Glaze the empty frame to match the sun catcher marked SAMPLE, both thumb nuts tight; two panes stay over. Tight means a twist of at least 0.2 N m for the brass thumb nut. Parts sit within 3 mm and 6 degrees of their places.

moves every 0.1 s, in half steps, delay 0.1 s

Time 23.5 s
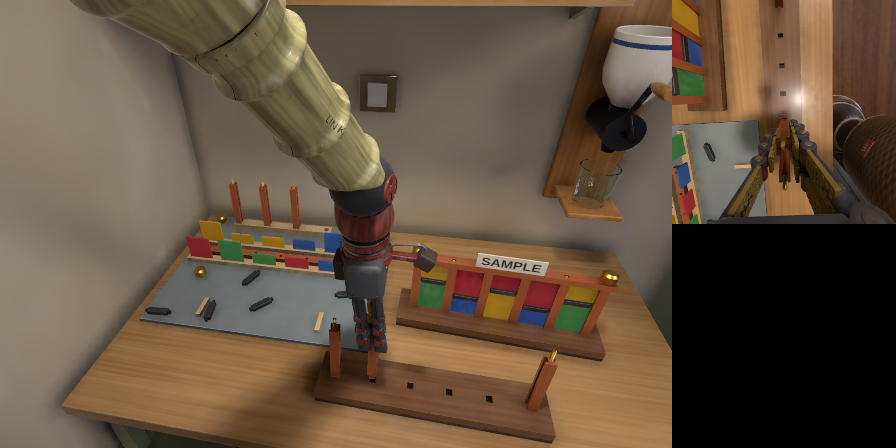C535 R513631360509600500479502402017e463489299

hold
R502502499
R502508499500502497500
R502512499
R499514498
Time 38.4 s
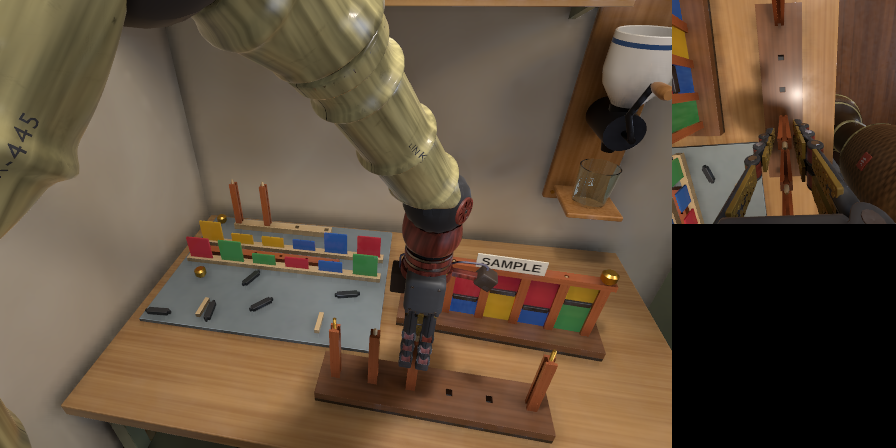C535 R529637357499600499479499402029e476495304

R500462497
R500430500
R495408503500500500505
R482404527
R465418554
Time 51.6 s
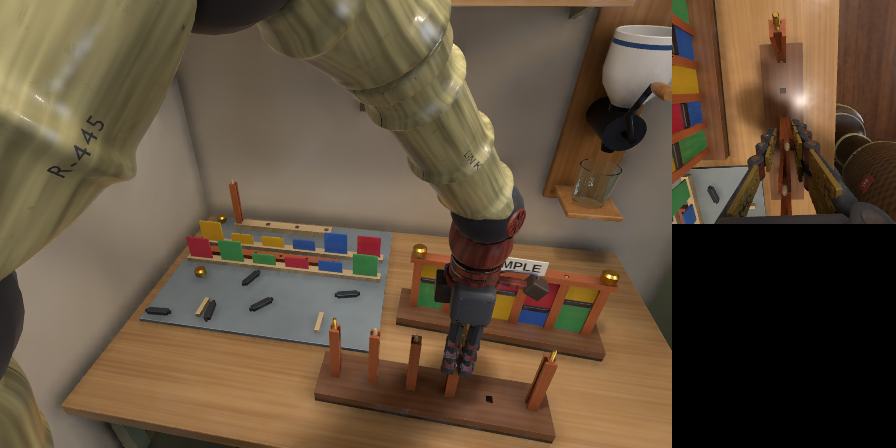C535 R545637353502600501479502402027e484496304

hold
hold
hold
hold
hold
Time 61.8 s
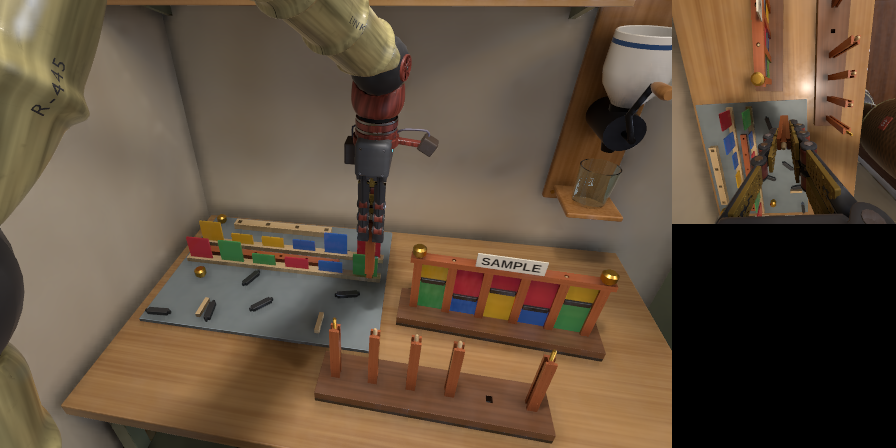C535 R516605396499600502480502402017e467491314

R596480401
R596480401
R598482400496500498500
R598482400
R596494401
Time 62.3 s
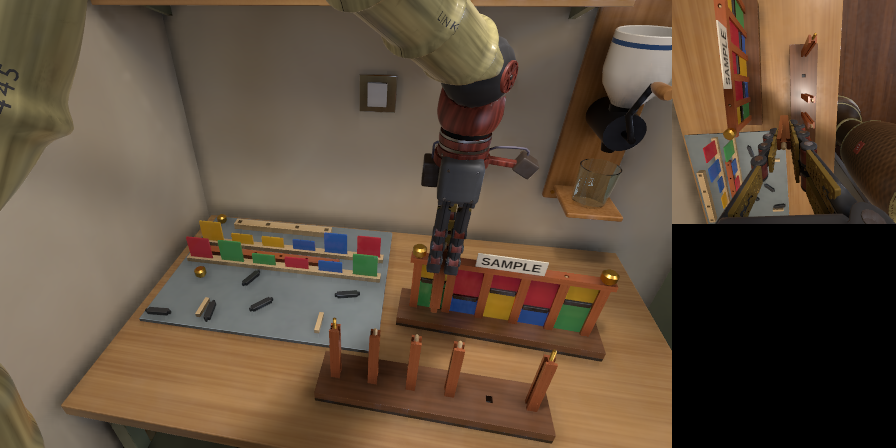C535 R542601369499600501480501402017e473488302

R593514403
R581544417
R553582446
R526604474
R507600493
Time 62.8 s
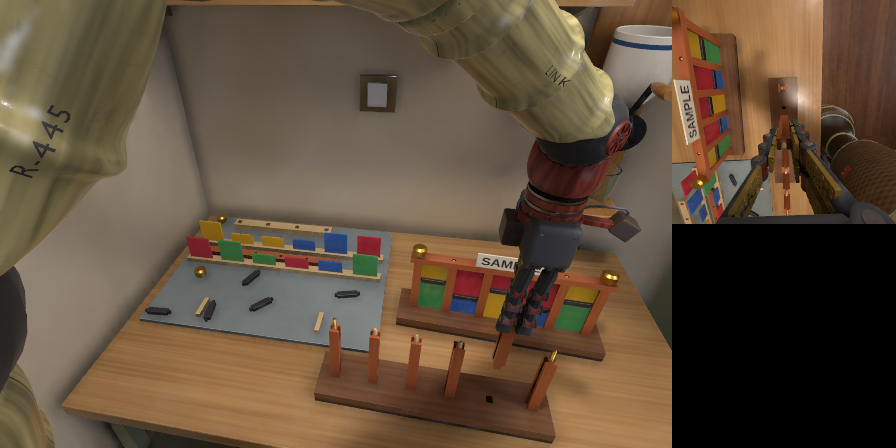C535 R561613349499600500480500402017e484491298

R500578497
R497550500
R497526500
hold
R499502498500502500500
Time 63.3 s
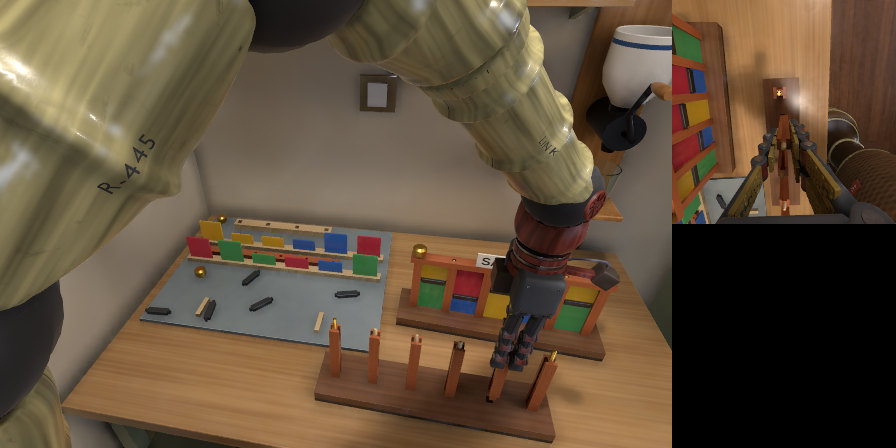C535 R562629349500600500480500402017e491497302

R500498500
hold
R500498500
R500502500
R500504503501500502500
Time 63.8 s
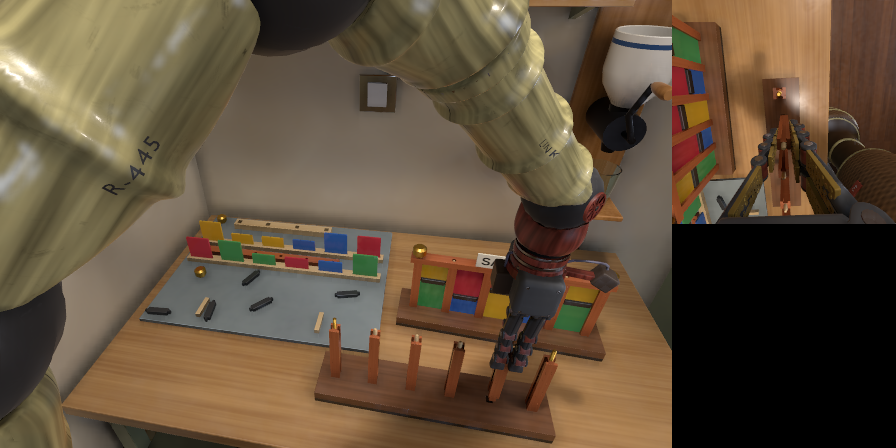C535 R562630349500600500479500402017e491498302

R500506503
R501504502503500500500
hold
hold
hold
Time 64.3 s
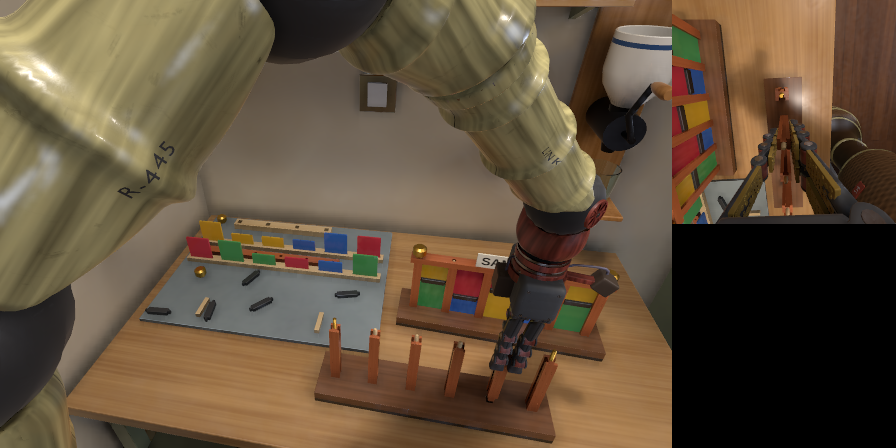C535 R562631350499600501479501402017e492499303

R497498500
hold
hold
R498496501
R496498505
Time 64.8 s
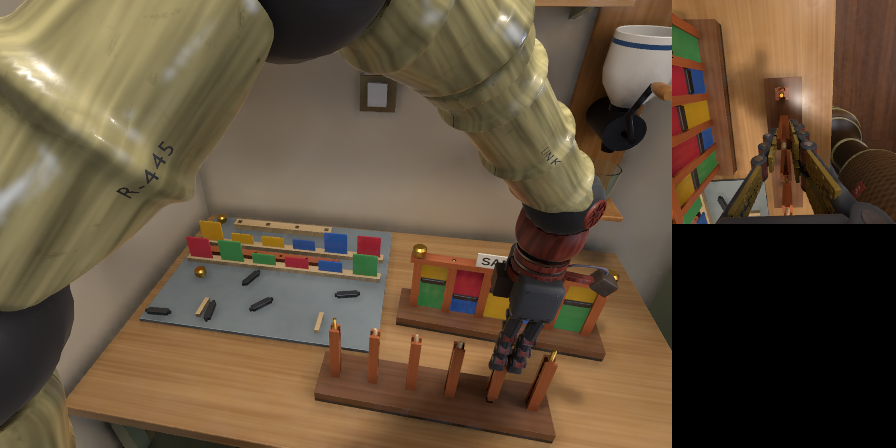C535 R562632350499600501479501402017e492499303

hold
hold
hold
R497496495
R497496492
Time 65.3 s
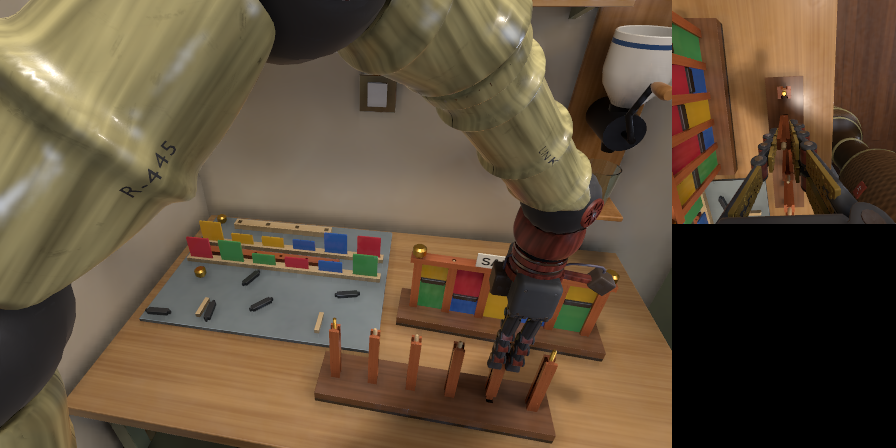C535 R562632351499600501479501402017e492499303

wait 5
R499496498
hold
hold
R499500498
R500506497
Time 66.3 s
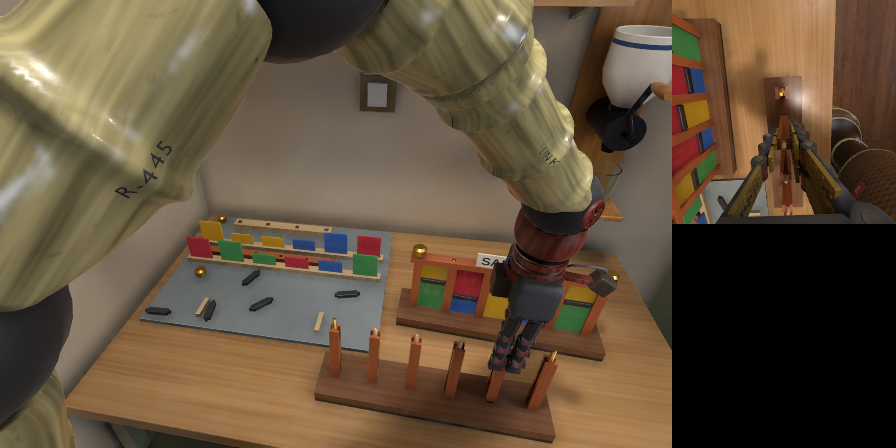C535 R562632350499600501479501402017e492499303

R499510496
R498512497
R497512500
R497510500
R499504498
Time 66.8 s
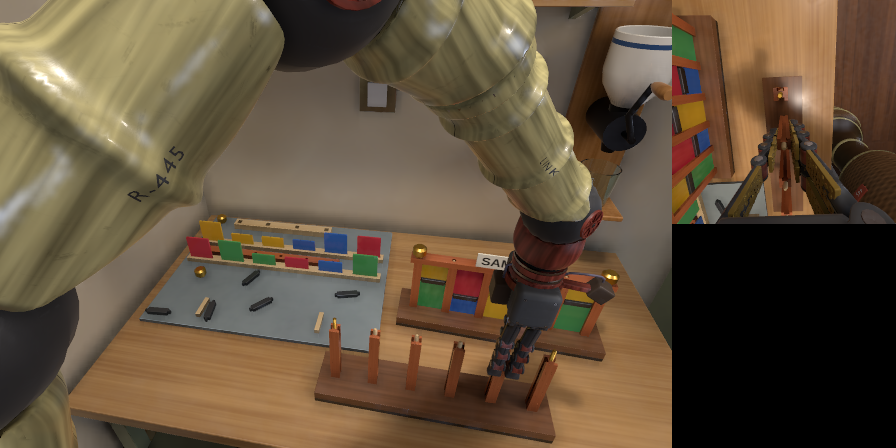C535 R562635350499600501479501402017e493500304

R499500498
hold
hold
R499500498500500500512
hold
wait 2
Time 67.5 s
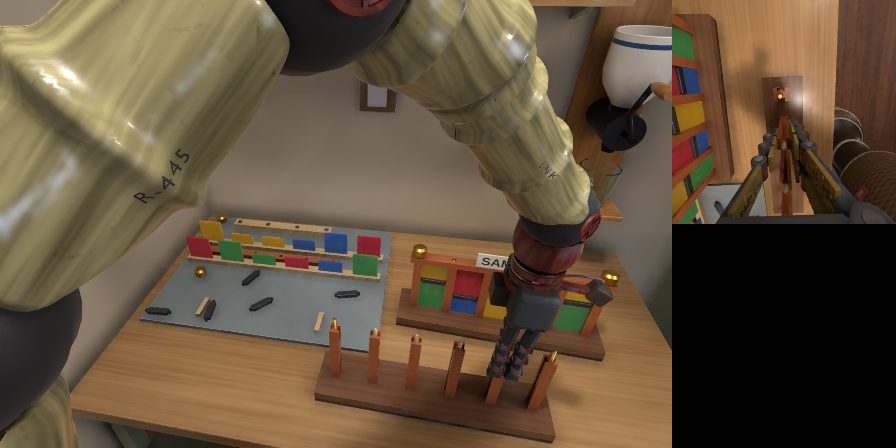C535 R562636350499600501479501402018e494501304

hold
hold
hold
hold
R497482500
R497464500
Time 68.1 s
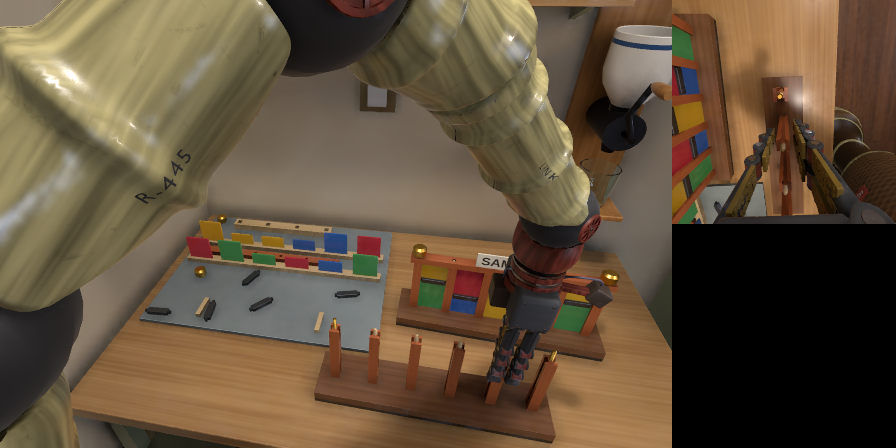C535 R562636350499600501479501402029e494501304

R499434498
R497412502500500500491
R486404522
R470414548
R452442578
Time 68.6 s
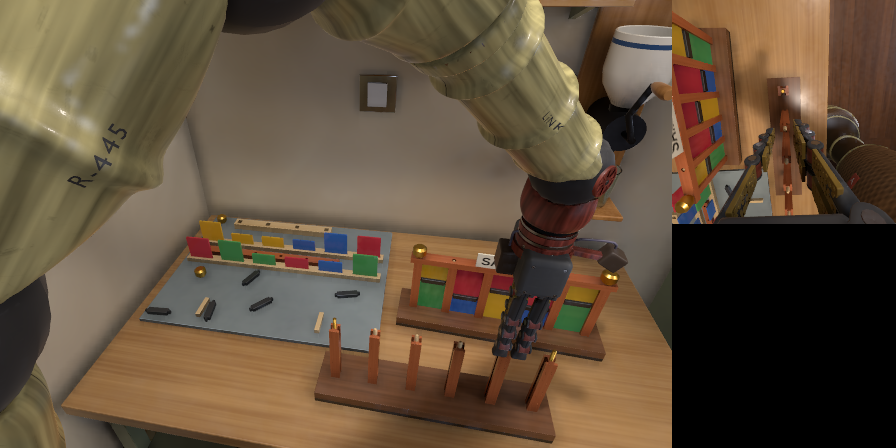C535 R561619351500600502479502402029e487494300

R439470601498498501500
R432492611
R430500613500498500500
R430504610
R430504610
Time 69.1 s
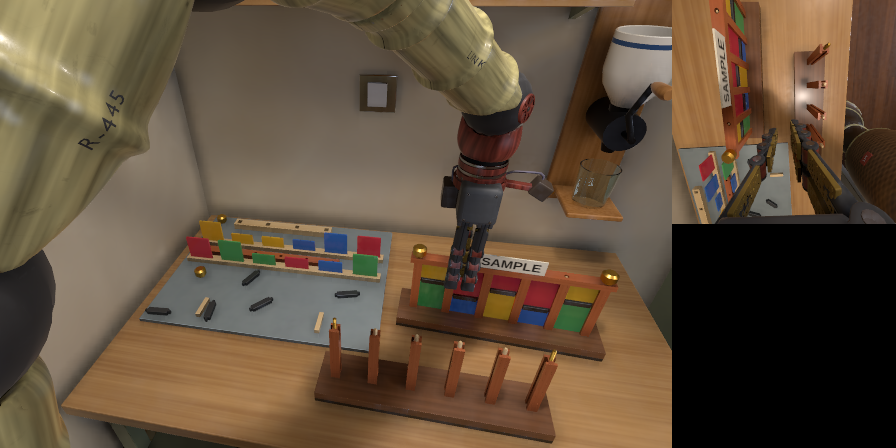C535 R546612377500600500480500402020e481494310

R430506610
R432506611
R433506610
R432508609500498500500
R434518608
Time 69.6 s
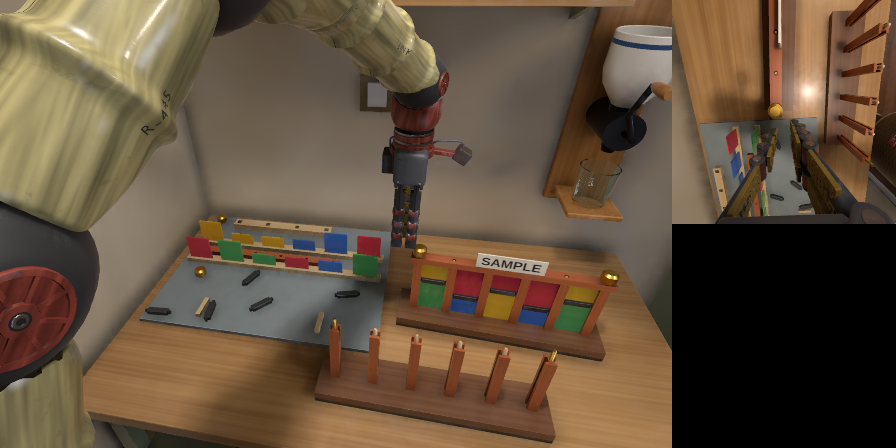C535 R528613407500600500480500402020e477500326

R438534600
R455560575
R472584547
R487590519
R497576502
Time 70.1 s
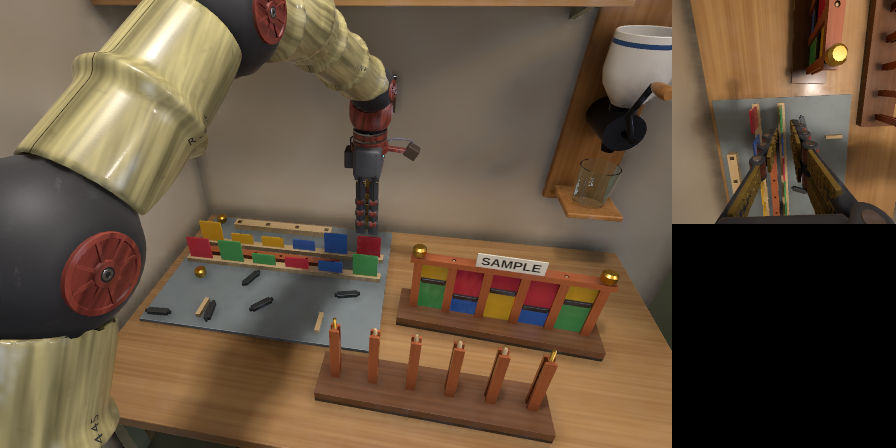C535 R514626430500600498481498402020e475513343

R499550496
R498530494
R500512497
hold
hold
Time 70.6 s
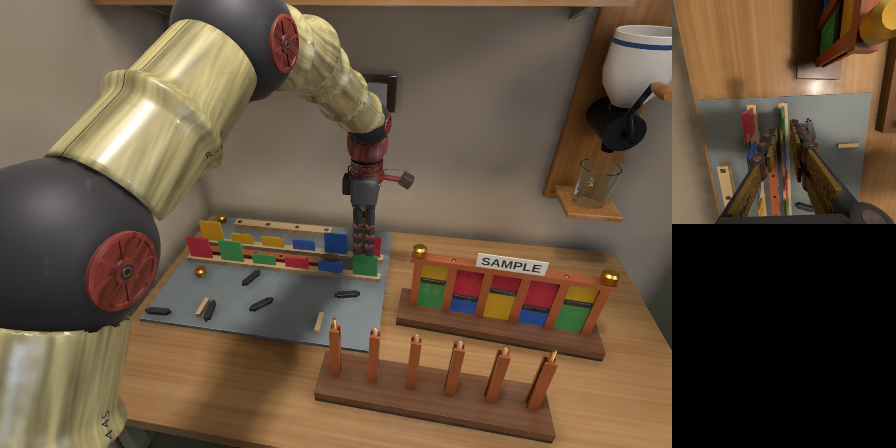C535 R514640431500600499481499402020e476518347

hold
hold
hold
R502496496
hold
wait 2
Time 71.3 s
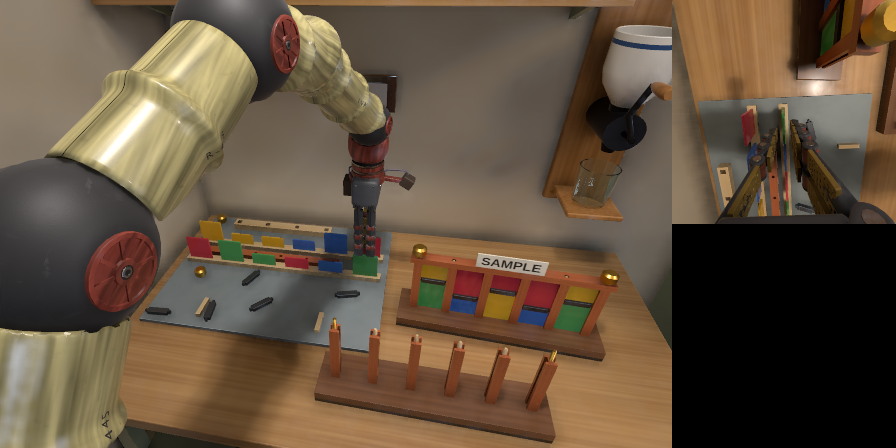C535 R514640431500600500481500402020e476518347

R499502496
R502512496502498499500
R502526496
R502534496502500499480
R499532496
R499520496
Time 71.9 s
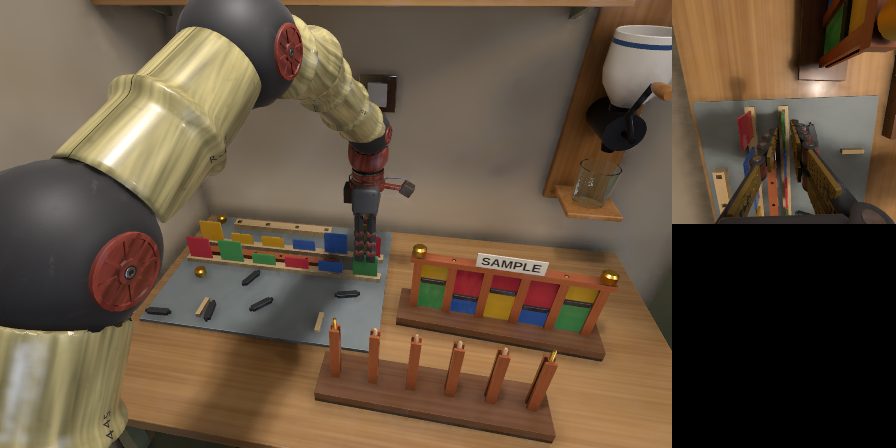C535 R514645431501600500481500402020e477521348

R499506496
R500498497
hold
hold
hold
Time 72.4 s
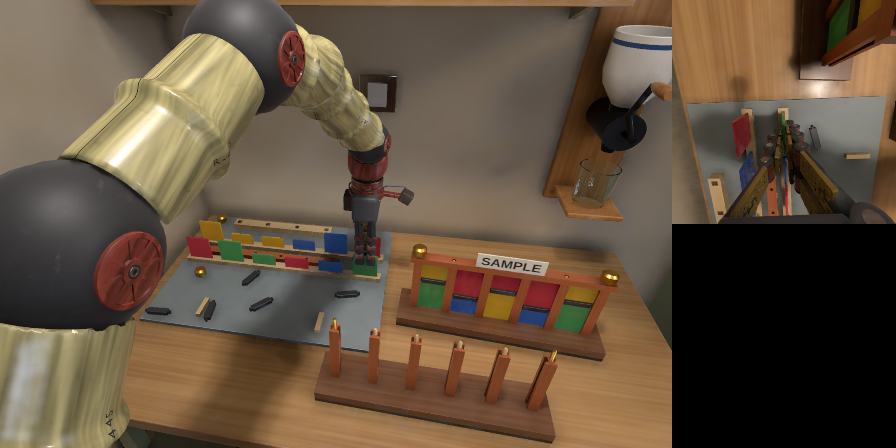C535 R514648430501600501481501402005e477522349

hold
R500482497
R500464497
R499434496
R498412487
